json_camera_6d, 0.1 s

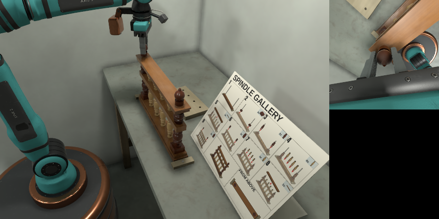R -82 -243 1051, 0 79 62, -14 61 -78, 31. Camera 718, 0 -79 -61
{"arm": {"position": [-0.082, -0.243, 1.051], "rotation": [0.990, 0.088, -0.114, -0.144, 0.610, -0.779], "gripper": 0.031}}

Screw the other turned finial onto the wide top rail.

{"arm": {"position": [-0.082, -0.241, 1.053], "rotation": [0.990, 0.088, -0.114, -0.144, 0.608, -0.781], "gripper": 0.000}}
